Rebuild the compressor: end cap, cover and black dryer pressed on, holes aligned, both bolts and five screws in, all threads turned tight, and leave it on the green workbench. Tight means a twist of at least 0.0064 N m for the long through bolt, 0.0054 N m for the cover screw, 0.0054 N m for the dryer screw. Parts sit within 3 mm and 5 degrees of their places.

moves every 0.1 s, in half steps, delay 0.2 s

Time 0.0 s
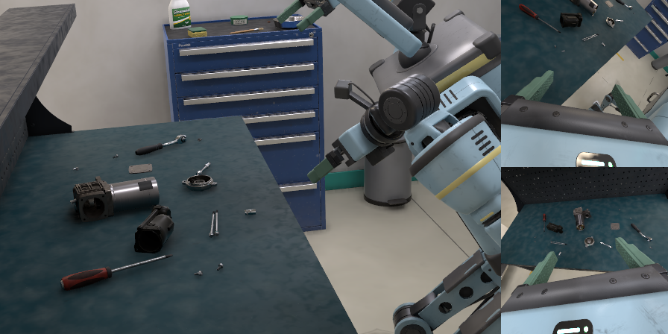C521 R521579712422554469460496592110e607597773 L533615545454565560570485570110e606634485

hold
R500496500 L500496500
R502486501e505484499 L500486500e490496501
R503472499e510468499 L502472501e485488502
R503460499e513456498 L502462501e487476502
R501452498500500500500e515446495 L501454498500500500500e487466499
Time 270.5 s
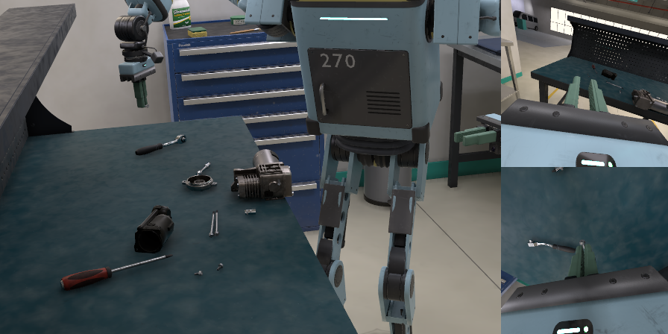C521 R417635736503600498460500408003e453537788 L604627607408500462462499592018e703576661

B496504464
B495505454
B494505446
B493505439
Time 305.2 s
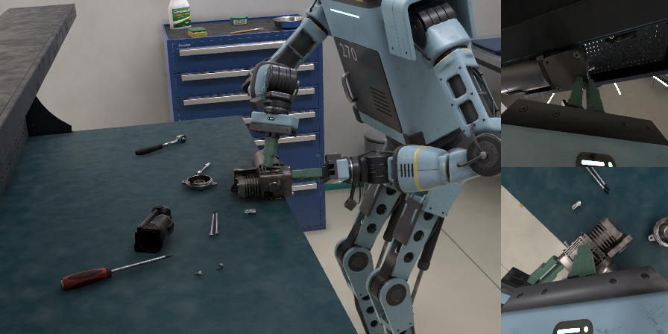C521 R503660669481590461410500543000e501631763 L519664666401499490509437423008e629642624

L499502497387500486500e494498494
L499502497385498485500
L499502497385498485500
L499502497387498486500
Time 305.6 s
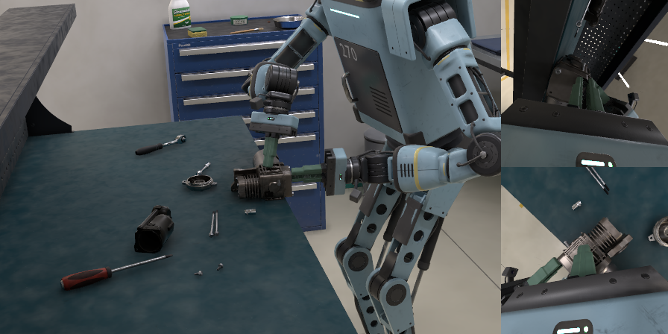C521 R503660669481590461410500543000e501631763 L519664666400499490502401488008e628641623

L499500497387500486500e496498495
L499500497387500486500
L499500497387498486500
L499500497384498487500
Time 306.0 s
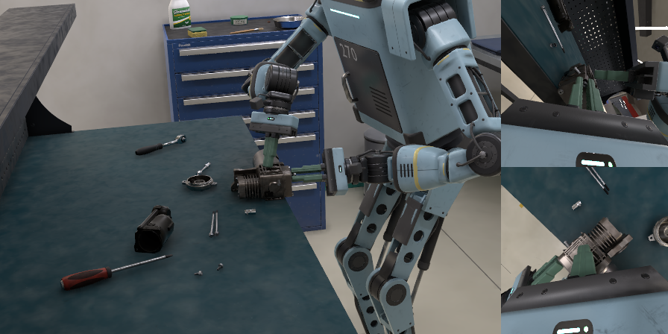C521 R503660669481590461410500543000e501632762 L519665666400500490493434575008e628641622

L499500497384500487500e494498494
L499500497387500486500
L498500499387498486500
L498500499387498486500
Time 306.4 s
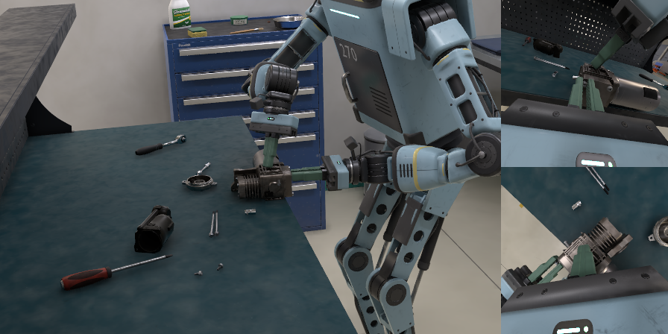C521 R503660669481590461410500543000e501632762 L519665666401500490490516598008e627641622

L500500500387500486500
L500500500402500488510e495496492
L500500500482502499509
L498502499568502508500
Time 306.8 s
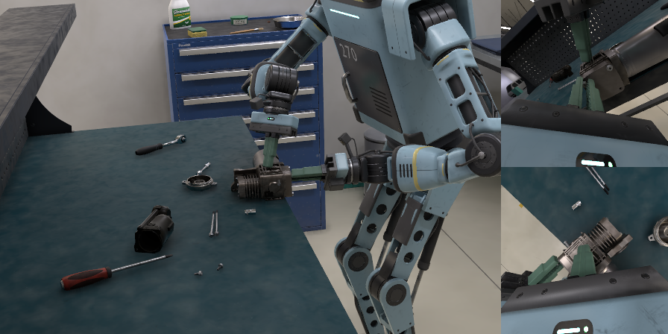C521 R503660669481590461410500543000e501631762 L519664666401499489494583555014e627641622

L499502497607500512500
L500502500613500514500
L498500499615500515500e500500500
L499500497615500515500
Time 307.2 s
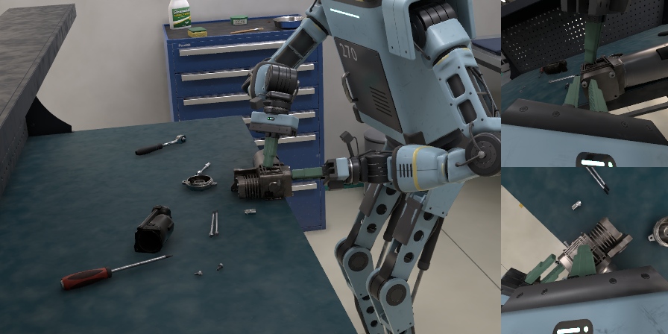C521 R503660669481590461410500543000e501631763 L519664666401500490490531594017e628641623

L499502497613502514500
L498502499613502514500
L498500499615500515500e500502500
L498502499615500515500
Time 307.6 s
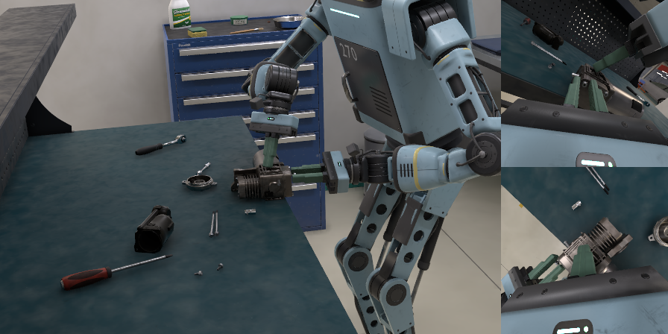C521 R503660669481590461410500543000e501631763 L519664666400499490492448585017e628641623

L499502497613500514500
L499500497614502512500
L498502499616502513500e501500498
L498502499615500515500
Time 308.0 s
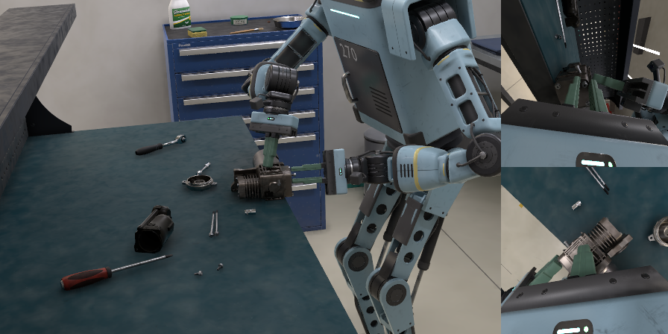C521 R503660669481590461410500543000e501631762 L519664666401499490499401514017e629641623

L498502499613500514500
L500500500613502514500e500498500
L501500498615502515500
L499502497616500513500
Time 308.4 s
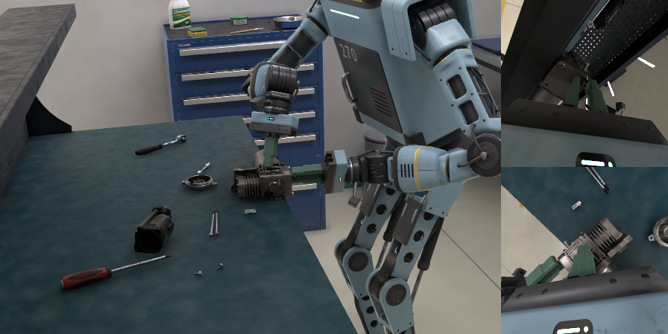C521 R503660669481590461410500543000e501632762 L519664666401499490507425434017e629642623

L498502499614500512500
L498500499613500514500e498500499
L498502499615502515500
L499502497606502514500
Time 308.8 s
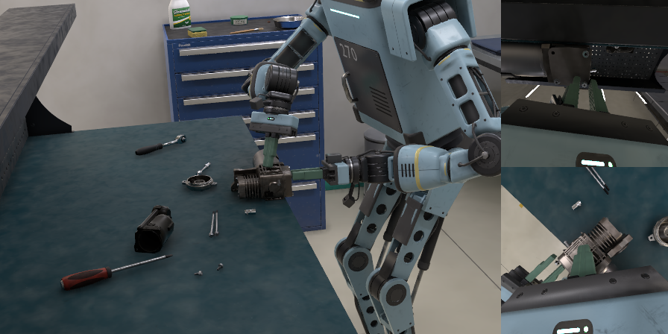C521 R503660669481590461410500543000e501631763 L519664666401500489511503401017e629642624

L499502497565500508500
L498500499524500503500
hold
hold
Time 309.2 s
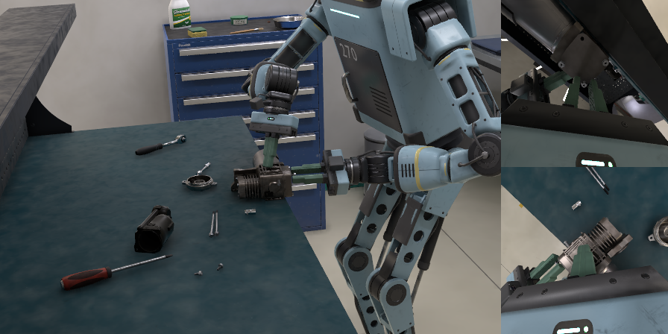C521 R503660669481590461410500543000e501631763 L519664666401499490508552415017e629642624

L498502499453500493482
L498500499408498487500e495500497
L498500499390498485500
L498500499387500486500
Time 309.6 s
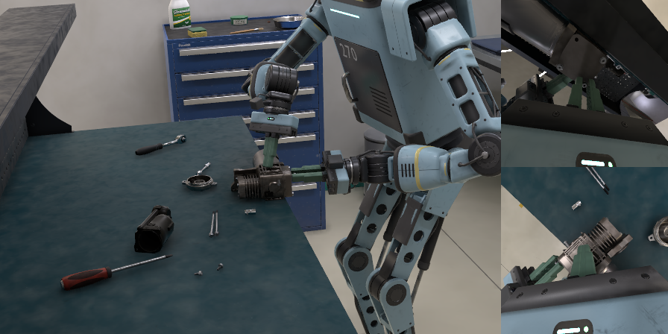C521 R503660669481590461410500543000e501631763 L519664666401500490510530405009e629642624

L498500499387500486500
L498500499387500486500
L498500499385500485500e496500495
L498500499385500485500
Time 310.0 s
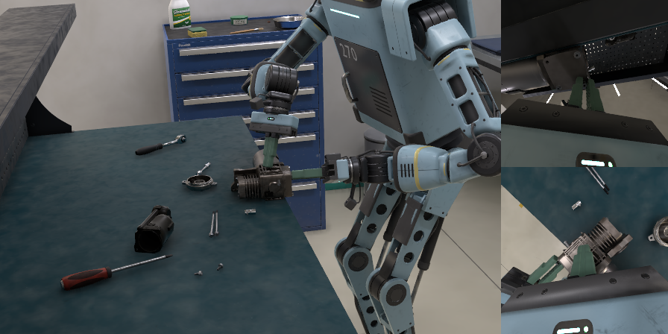C521 R503660669481590461410500543000e501631763 L519664666401500490508439421008e629642624

L498500499387500486500
L498500499387500486500
L498500499385500485500e495498497
L498500499385500485500
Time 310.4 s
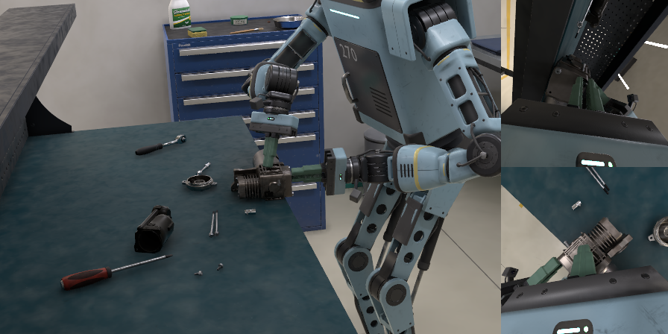C521 R503660669481590461410500543000e501632762 L519664666401500490501401485008e628642623

L498500499387500486500
L498500499387500486500
L498500499387500486500e494500494
L498500499387500486500
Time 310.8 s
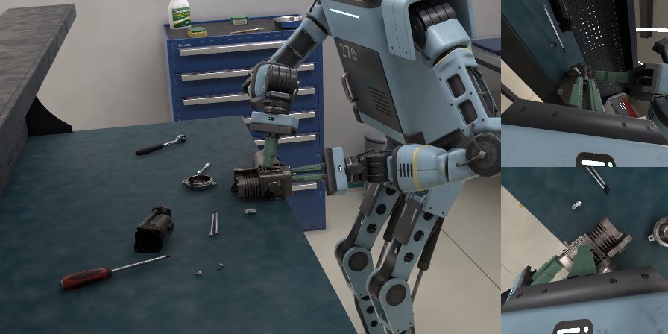C521 R503660669481590461410500543000e501631762 L519664666401500489493425566008e628641623

L498502499385500485500
L498502499385500485500
L498502499387500486500e494496494
L498502499387500486500
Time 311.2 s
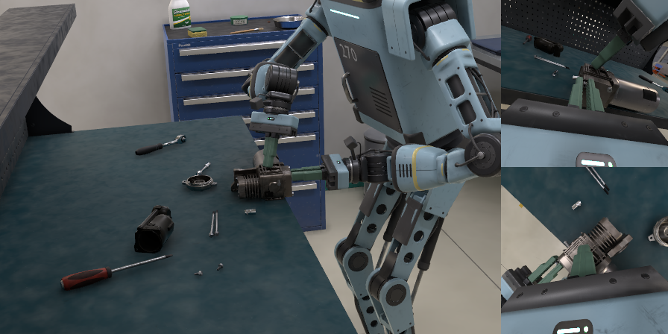C521 R503660669481590461410500543000e501632762 L519664666401500489489503599008e627641622

L498502499385500485500
L498500499397500485510
R500524500 L499500497473500495509
L499500497562500509500e499500497
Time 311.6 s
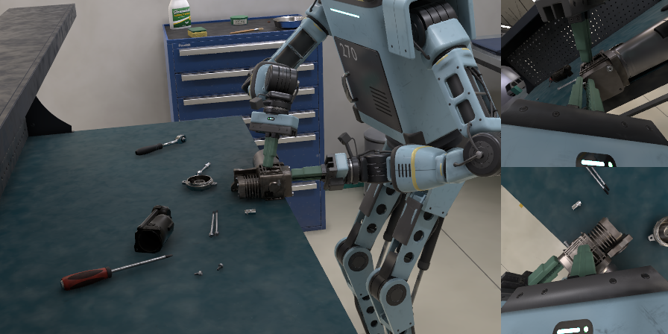C521 R503660669481590461410500543000e501631763 L519664666401500489494583555011e626641621

R500522500 L498502499606500514500
L498502499613500514500
L500500500615500515500
L500500500615500515500e501500498
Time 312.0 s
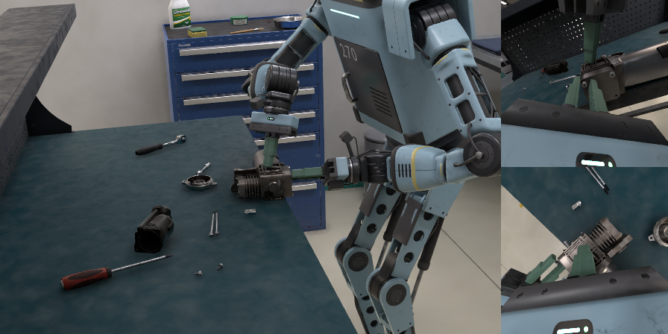C521 R503660669481590461410500543000e501632763 L519664666401500489490543590017e626641621

L499502497615502515500
L498502496613500514500
L498502499613500514500
L500502500615500515500e501500503
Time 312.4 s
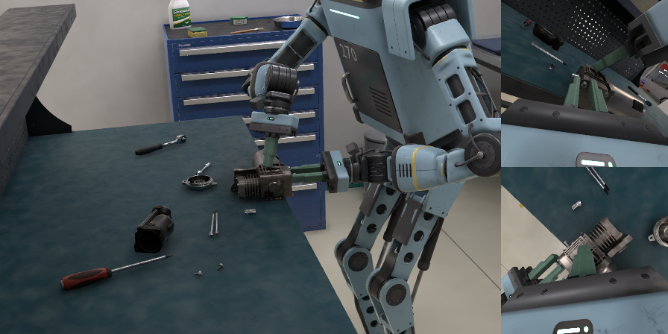C521 R503660669481590461410500543000e501632762 L519664666401500489491449586017e627641622

L499502497615500515500
L499500497613500514500
L498502499613500514500
L498500499615500515500e499502502
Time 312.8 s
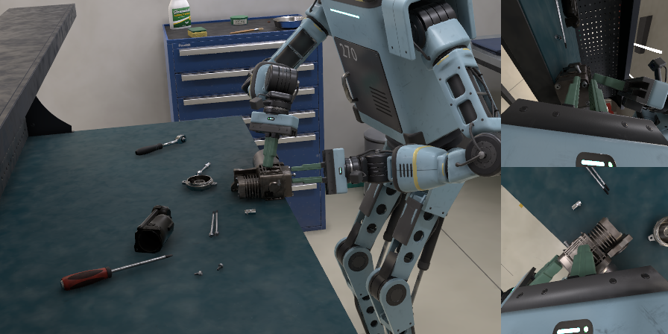C521 R503660669481590461410500543000e501631763 L519664666401500489497404527017e628641622

L498502499615500515500
L499500497615500515500
L501500498613500514500
L500502500613500514500e500500500
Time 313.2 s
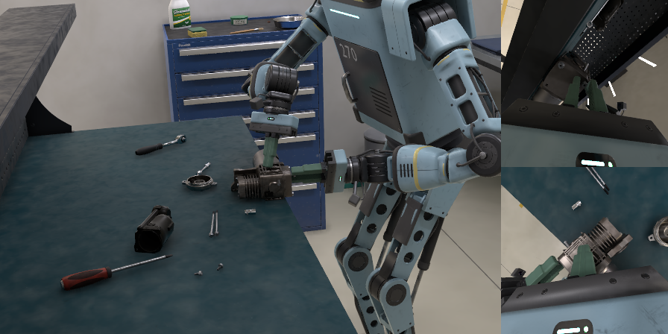C521 R503660669481590461410500543000e501632762 L519664666401500489507424435017e629642624

L498502499615500515500
L497502498615500515500
L498502499615500515500
L499500497608500514500e501498498
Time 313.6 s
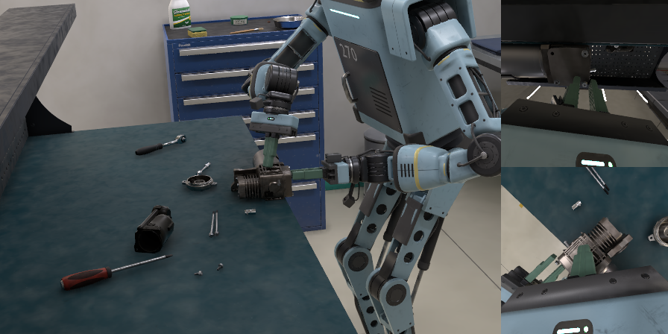C521 R503660669481590461410500543000e501632762 L519664666401500489511490401017e629642624

L499500497569500509500
L498502499526500504500
L500502500
hold
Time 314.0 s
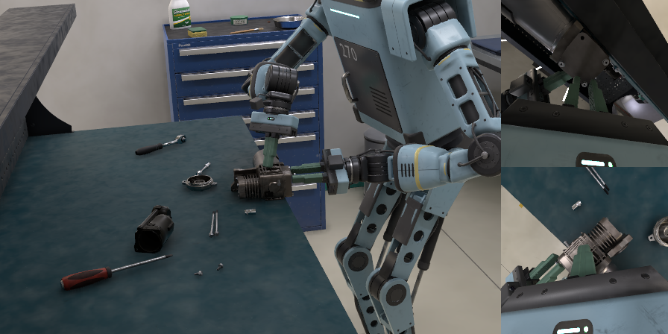C521 R503660669481590461410500543000e501631762 L519664666401500489509552415017e629642624

L498500499494500499482
L498502499456500495500
L498502499413500490500
L498502499392500486500
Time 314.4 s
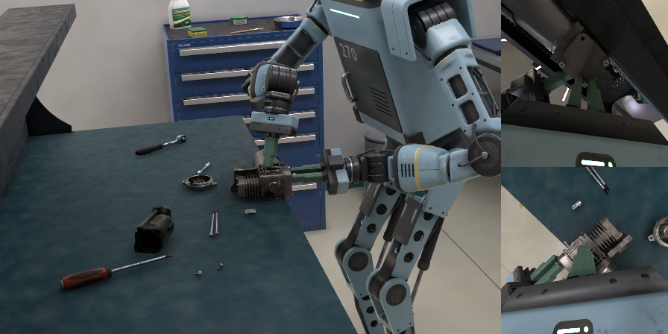C521 R503660669481590461410500543000e501631762 L519664666401500489510540409009e629642624

L498502499388500484500e495498492
L498502499386500483500
L498502499385500485500
L498502499385500485500
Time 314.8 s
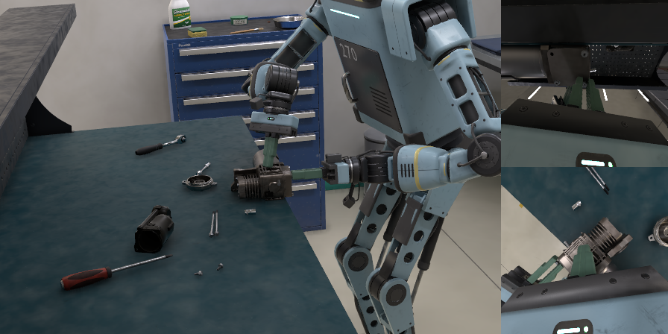C521 R503660669481590461410500543000e501632762 L519664666401500489510457410009e629642623

L498502499387500486500
L498502499388500484500e494498494
L498502499385500485500
L498502499385500485500
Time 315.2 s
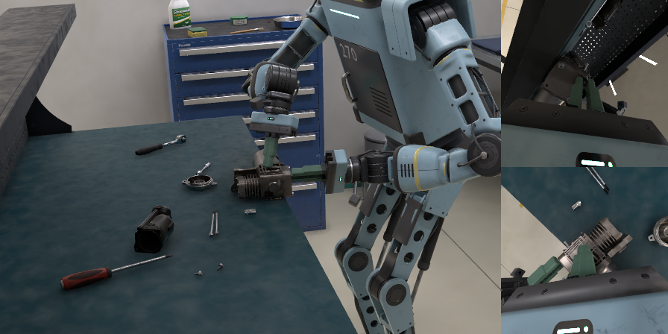C521 R503660669481590461410500543000e501632762 L519664666401500490504407464009e629642624

L498502499387500486500
L498500499387500486500
L498500499385500485500e494498494
L498500499385500485500
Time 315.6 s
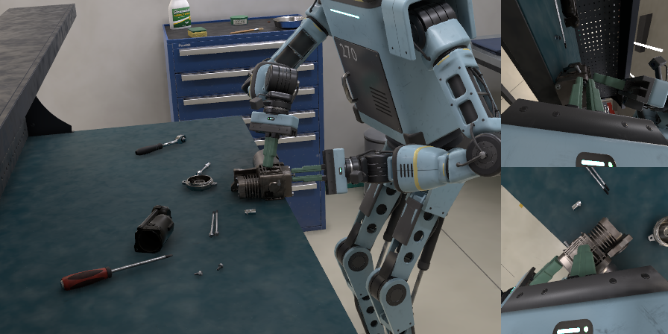C521 R503660669481590461410500543000e501632762 L519664666401500490494418558009e628641623

L498500499387500486500
L498500499387500486500
L498500499387500486500
L498500499387500486500e494498494
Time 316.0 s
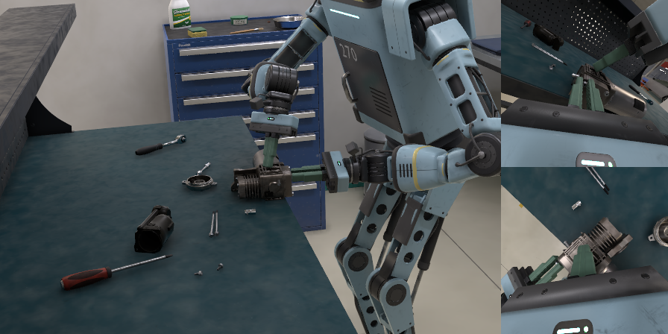C521 R503660669481590461410500543000e501632762 L519664666401500490490492599009e627641622

L498500499385500485500
L498500499385500485500
L500500500398500488510
L500500500473500498509
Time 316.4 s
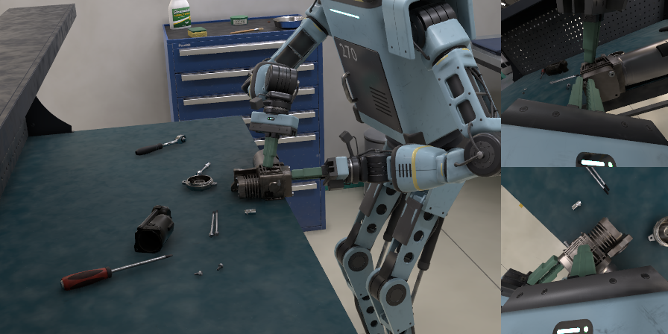C521 R503660669481590461410500543000e501631762 L519664666401500489492563577009e627641622

L498502499560500508500e498500496
L499502497604502513500
L499502497615502515500
L498502499615500515500
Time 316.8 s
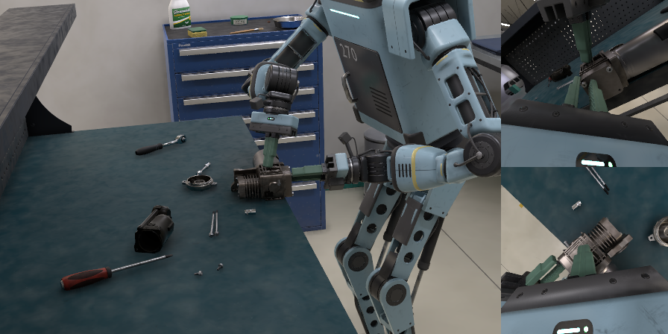C521 R503660669481590461410500543000e501632762 L519664666401500490491553584018e626641621

L498502499613500514500
L498502499614500512500e500500500
L499500497616500513500
L499500497615500515500
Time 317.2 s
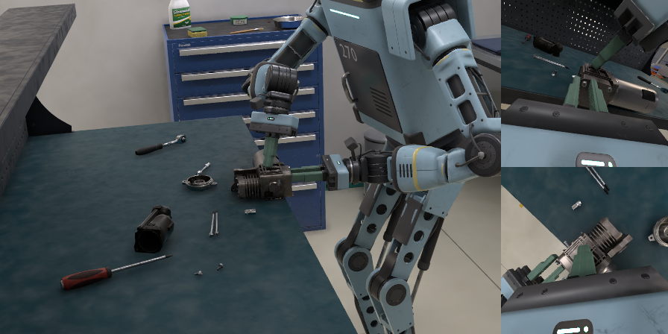C521 R503660669481590461410500543000e501632762 L519665666401500490490469595018e627641622

L500502500615500515500
L498502499613500514500e499500502
L498502499613500514500
L499500497615500515500
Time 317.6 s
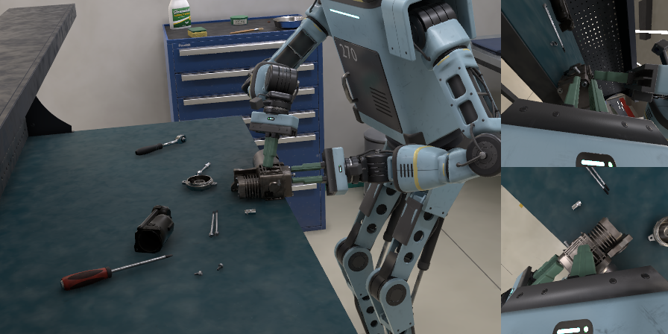C521 R503660669481590461410500543000e501632762 L519664666401500490496407537018e628641623

L499502497615500515500
L498502499613500514500e498500499
L498502499613500514500
L498500499615500515500
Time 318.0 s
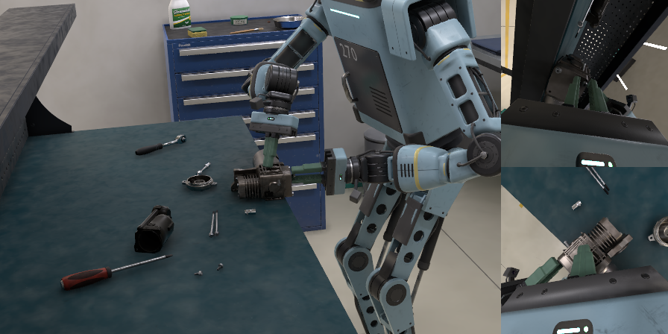C521 R503660669481590461410500543000e501631763 L519665666401500489505412453018e628642623

L500500500615500515500
L499500497615502515500e501500498
L499502497615502515500
L498502499613500514500
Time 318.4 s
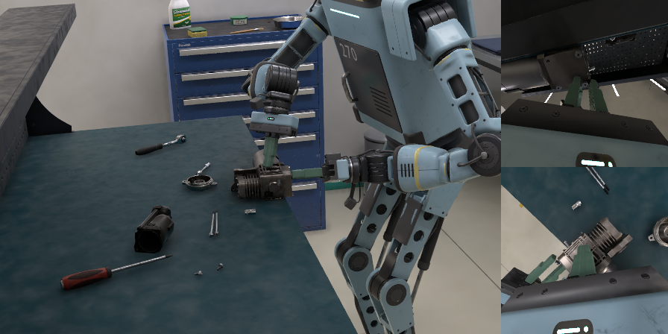C521 R503660669481590461410500543000e501632762 L519664666401500489510480403018e629642624

L498500499608500514500e500500500
L498500499571500510500
L499502497527500502500
hold
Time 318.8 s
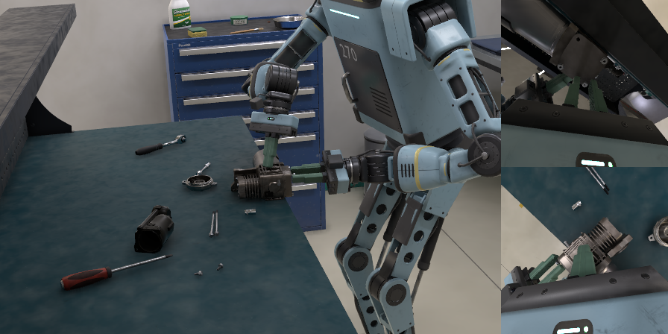C521 R503660669481590461410500543000e501632762 L519664666401500489509548413018e629642624

hold
L498502499450500494482
L498502499402500488500
L498500499387500486500
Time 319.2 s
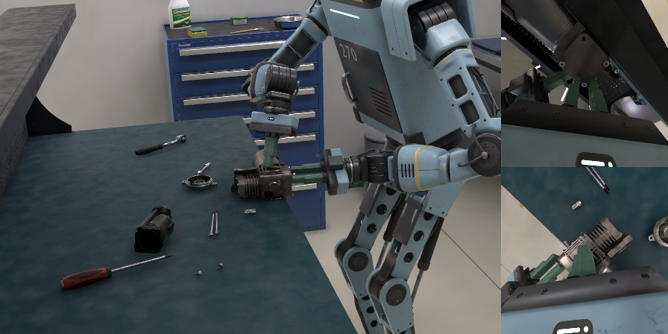C521 R503660669481590461410500543000e501632762 L519665666401500489510539408012e629642624

L498500499387500486500
L498500499387500486500e494498494
L498500499387498486500
L498500499385498485500
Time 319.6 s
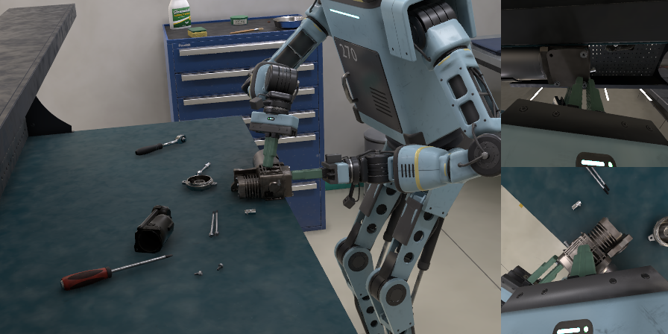C521 R503660669481590461410500543000e501632762 L519665666401500490510465407009e629642624

L498500499385500485500
L498500499387500486500e496498495
L498502499387500486500
L498502499385500485500
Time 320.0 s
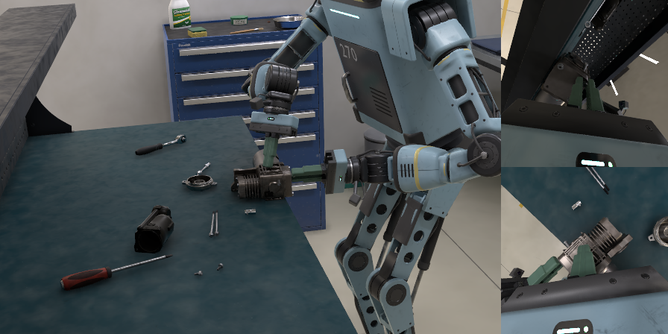C521 R503660669481590461410500543000e501631762 L519664666401500489503403477009e628642623

L498502499385500485500
L498502499387500486500e495500497
L498502499387498486500
L498502499386498483500
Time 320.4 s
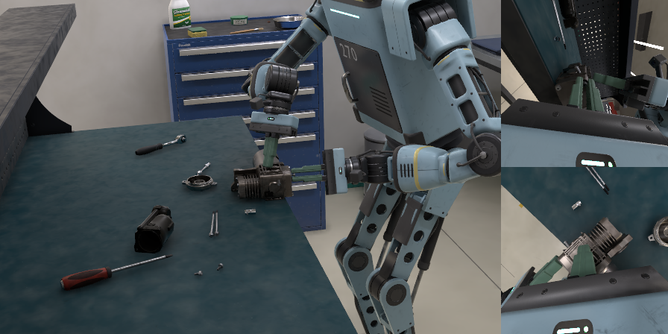C521 R503660669481590461410500543000e501631762 L519664666401499490494420560009e628641623

L498502499386500483500e494498494
L498502499387500486500
L498502499387500486500
L498502499386500483500
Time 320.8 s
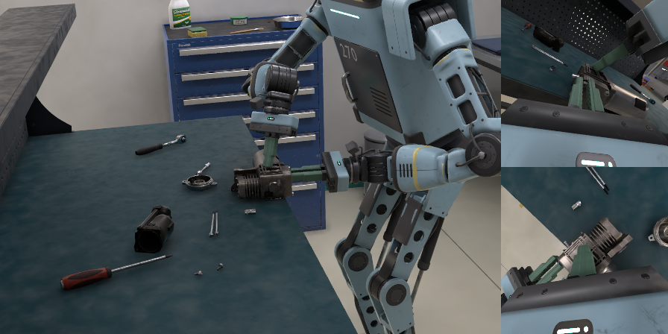C521 R503660669481590461410500543000e501632762 L519664666401500489489483598009e628641623

L498502499386500483500
L499502497385500485500e494498494
L499502497402500488510
L499502497483500497509
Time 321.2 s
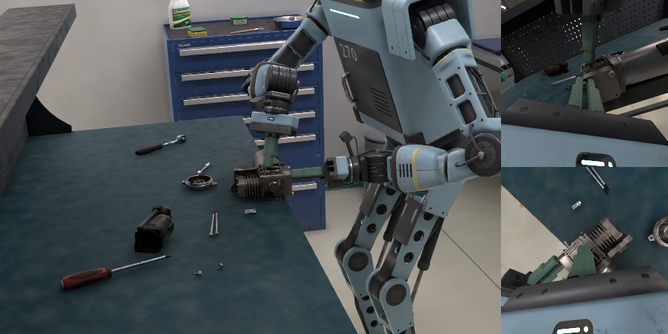C521 R503660669481590461410500543000e501632762 L519664666401500489492565576009e627641622

L499502497568500508500
L498500499606500514500e501500503
L498502499615500515500
L498500499615500515500
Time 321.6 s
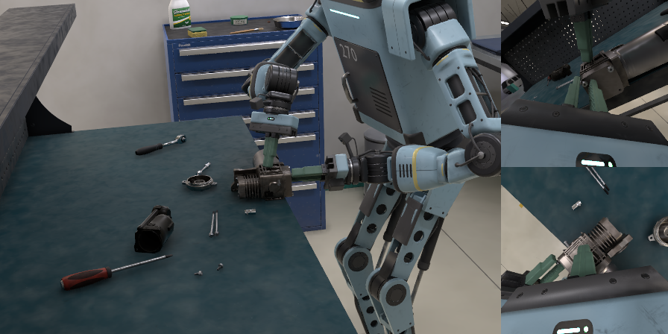C521 R503660669481590461410500543000e501632762 L519665666401500489491551585018e627641622

L500502500615500515500
R500524500 L498500499615500515500e500500500
L499500497613502514500
L499500497613502514500
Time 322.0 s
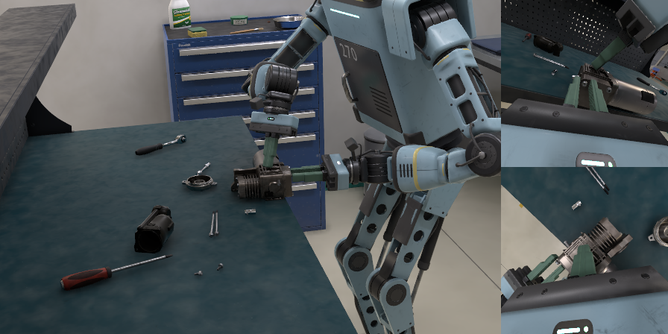C521 R503660669481590461410500543000e501631763 L519665666401500489490467594018e628641623

L498502499615500515500
L498502499615500515500e499504502
L499502497613500514500
L499500497613500514500
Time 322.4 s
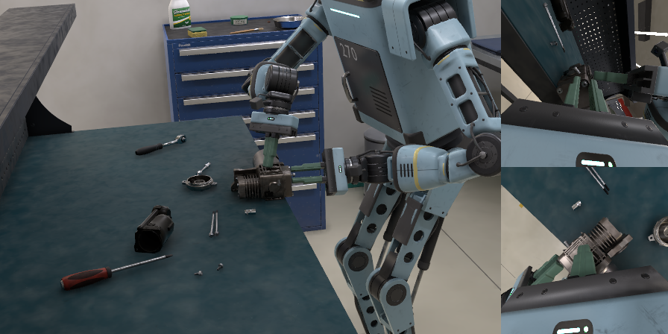C521 R503660669481590461410500543000e501631763 L519665666401499490497406535018e628642623

R500522500 L498500499615500515500
L498502499615500515500e500500500
L498502499615502515500
L498502499615502515500
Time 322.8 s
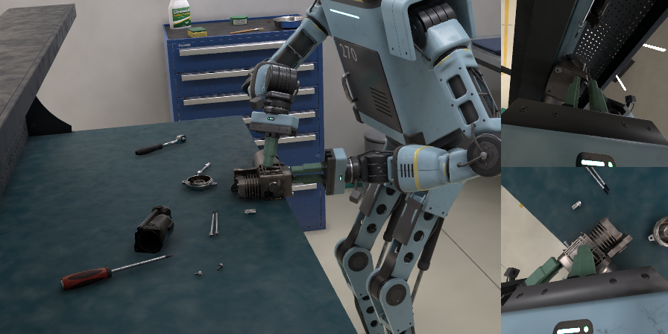C521 R503660669481590461410500543000e501632762 L519664666401499489506413451018e629642624

L501502498613500514500
L499500497613500514500e500500500
L498500499615502515500
L498502499615502515500
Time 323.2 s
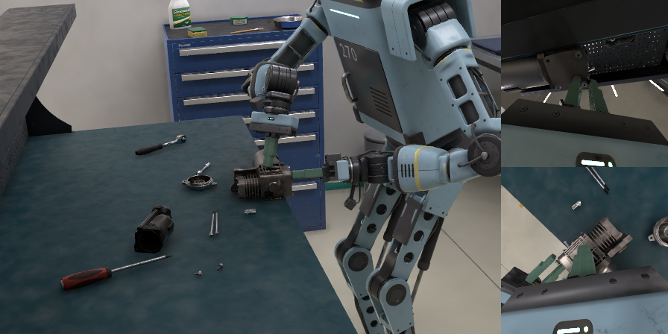C521 R503660669481590461410500543000e501632762 L519664666401500489511481402018e629642624

L498502499607500512500
L498502499565500508500
L499502497521500503500
L499502497504500500500
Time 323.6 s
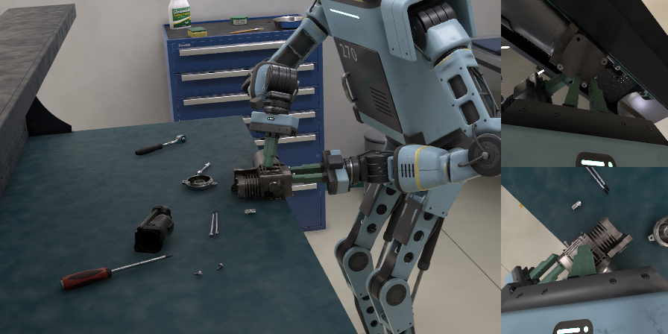C521 R503660669481590461410500543000e501632762 L519664666401500489509548413018e630642625

hold
hold
L498500499450500494482e495496492
L499500497403500486500
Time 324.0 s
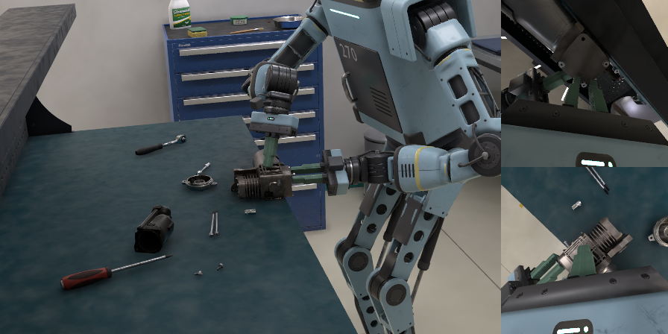C521 R503660669481590461410500543000e501632762 L519665666401500489509552415018e630642625

L499500497388500484500
L499500497388500484500
L499500497385498485500e496500495
L499500497385498485500
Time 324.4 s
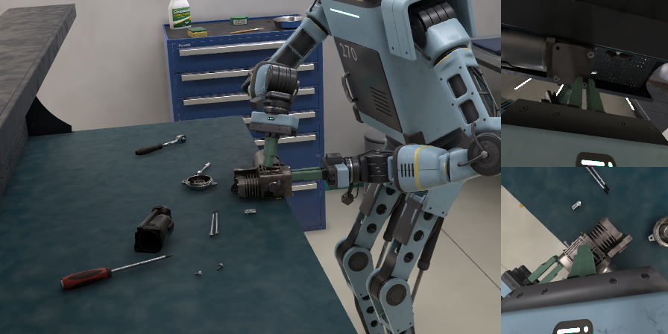C521 R503660669481590461410500543000e501631763 L519664666401500490510476403009e629641624

L499500497387500486500
L499500497387500486500
L499500497385500485500
L501500498385498485500e496500495
